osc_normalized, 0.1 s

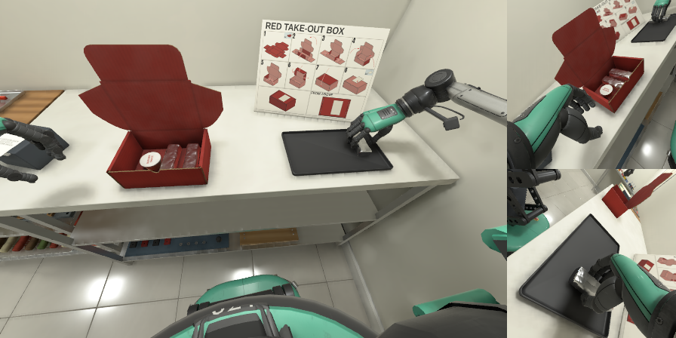R 480 -455 24, 11 -1 -99, 8 100 0, 36, tips 16 22 124, 21 72 126, 4 72 125, -13 70 122, -27 71 110. L 417 348 152, -3 -23 -97, -83 55 -11, 41, tips 14 -19 125, 21 -75 126, 4 -75 125, -12 -75 122, -28 -76 109. Base. Head -11 46. Camera 132 -15 429, 59 -13 -79, -18 -98 2

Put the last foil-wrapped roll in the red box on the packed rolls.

[0.000, 0.000, 0.000, 0.000, 0.000, 0.000, 0.58, 0.000, 0.000, 0.000, 0.000, 0.000, 0.000, 0.000, 0.000, 0.000, 0.000, 0.000, 0.000, 0.000, 0.000, 0.000, 0.000, 0.000, 0.000, 0.000, 0.000, 0.000, 0.16, 0.000, 0.000, 0.000, 0.000, 0.000, 0.000, 0.000, 0.000, 0.000, 0.000, 0.000, 0.000, 0.000, 0.000, 0.000, 0.000, 0.000, 0.000, 0.000, 0.000]
